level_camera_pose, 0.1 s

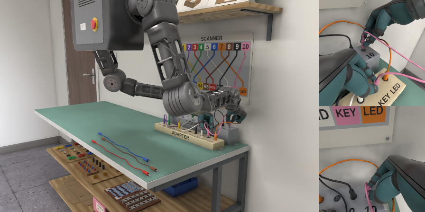R 347 336 1260, -20 82 54, 95 3 31, 0, tips 15 35 124, 19 56 126, 7 45 63, -10 43 56. L 235 380 1241, 9 82 -57, -97 -5 -23, 0, tips 14 -36 124, 20 -55 126, 7 -45 63, -10 -43 56. Base. Camera 444, 0 20 98, 100 0 0
R587584565480582554595503531000t500500500i500500500m500500500r500500500 L559595560509582443403495477000t500500500i500500500m500500500r500500500 B500500500

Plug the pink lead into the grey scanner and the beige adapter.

R587585565477581553595506531000t501510497i499489495 L559596561506582443403491477000t503482493i500519492
